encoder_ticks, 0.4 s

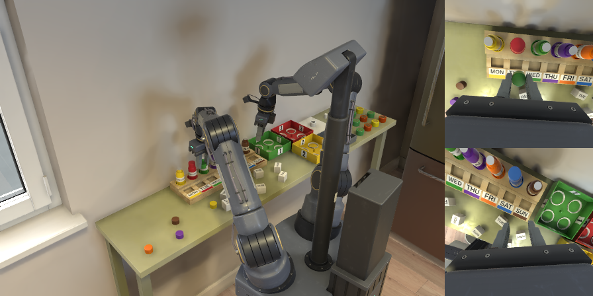R joints 27 13 23 95 -23 64 -20, 461 -320 163, 15 6 -99, 37 -93 0, 37. L joints -37 47 -7 72 -17 65 31, 530 -45 133, 15 -2 -99, -14 -99 0, 27. Torso joints 491. Camera -459 908 1053, 58 -62 -53, -74 -67 -2
2359,2200,2308,3132,1784,2772,1820,37,1621,2585,1964,2867,1857,2785,2396,27,491

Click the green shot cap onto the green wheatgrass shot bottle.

2359,2199,2309,3133,1785,2773,1820,37,1626,2748,1978,2587,1872,2897,2372,0,491
